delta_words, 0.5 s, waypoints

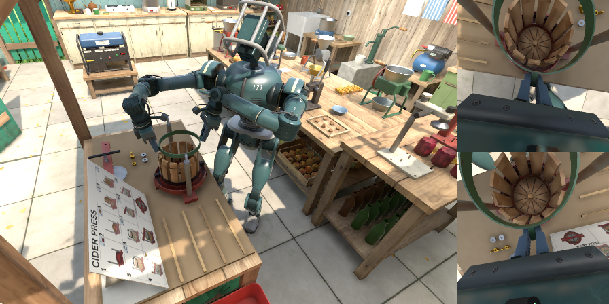R -273 623 764, 20 98 8, 39 -1 -92, 12. L -84 621 843, -32 94 -14, -39 1 92, 12. Base. Camera 846, 3 64 77, 100 -5 0

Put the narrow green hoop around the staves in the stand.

R left 10 down 14 near 12 ccw 2 close 11 L left 12 down 15 near 4 ccw 2 close 12 B500500500
